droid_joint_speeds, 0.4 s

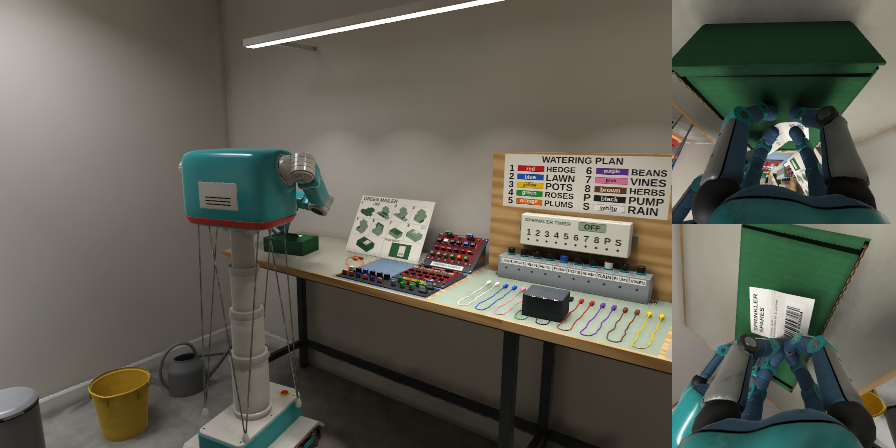R joints 58 0 -67 86 26 -98 -65, 418 72 974, 45 -2 -89, -77 50 -40, 0, tips 0 -7 120, 6 0 120, 0 7 120, -6 0 119. L joints 49 40 -57 88 -100 67 90, 471 130 940, 0 -44 -90, 73 62 -30, 21, tips 0 17 123, 18 0 123, 0 -17 123, -18 0 123. Torso joints 585. Base. Camera -1503 -1261 1454, 86 47 -20, 48 -88 -2

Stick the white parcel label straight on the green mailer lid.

[0.02, 0.00, 0.02, 0.00, 0.01, -0.01, -0.01, 1.00, 0.000, 0.000, 0.000, 0.000, 0.000, 0.000, 0.000, 0.000, 0.000, 0.000, 0.000, 0.000, 0.00, 0.00, 0.00, -0.01, 0.01, 0.00, 0.00, 0.79, 0.000, 0.000, 0.000, 0.000, 0.000, 0.000, 0.000, 0.000, 0.000, 0.000, 0.000, 0.000, 0.000, 0.000, 0.000, 0.000]
